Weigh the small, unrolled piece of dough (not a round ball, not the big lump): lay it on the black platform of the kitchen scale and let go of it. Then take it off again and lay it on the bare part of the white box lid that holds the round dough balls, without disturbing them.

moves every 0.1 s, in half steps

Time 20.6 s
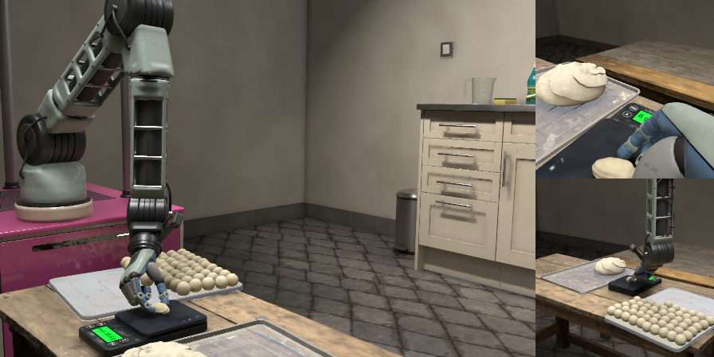C507 R450593509551579466445500417014t512520604i513558605m505537563r492534555l482533550e433455560

Rt500503500i500497500
Rt500504500i500497500
Rt500501500i500499500m500500501
Rm499500500
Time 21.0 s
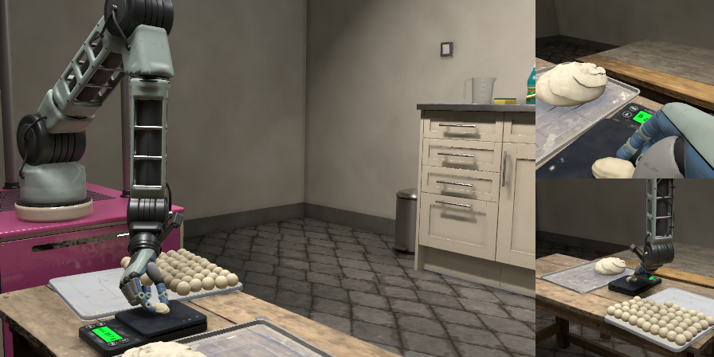C507 R450593509551579466445500417010t512523604i513555605m506537562r492534555l482533550e433455560

Ri500498500m500500499r500500499l500500499
Rt500501500
R500486500
R500468502e482472511
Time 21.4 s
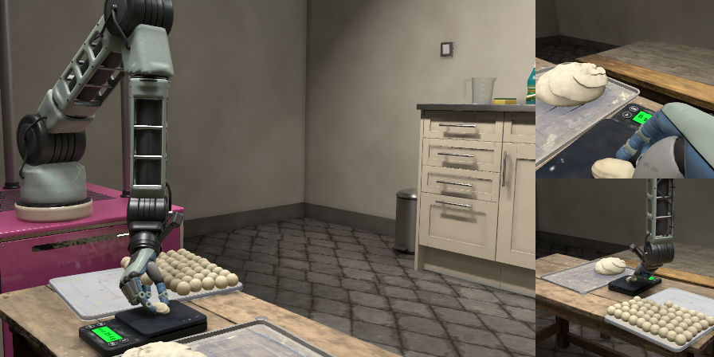C507 R450592509551579466445500417010t512522605i513554605m506537561r492534555l482533549e433454560

R500458502t500502500i500498500e477464517
R500460500e479466519
R500470502
Rt500502499i500497499
